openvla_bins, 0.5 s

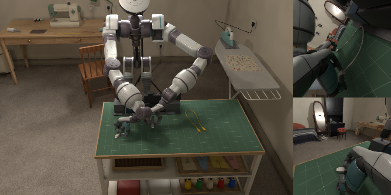R -185 255 1872, -33 91 25, -70 -41 59, 16, tips 24 33 133, 26 83 135, 9 55 93. L 40 205 1917, 0 99 11, 99 -1 12, 6, tips 24 -39 133, 27 -74 135, 9 -56 78. Base. Camera 1319, -1 -81 -58

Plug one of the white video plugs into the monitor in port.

133 103 147 128 128 128 32 128 128 128 128 128 128 128 128 128 128 128 128 128 128 128 0 128 128 128 128 128 128 128 128 128 128 128 128
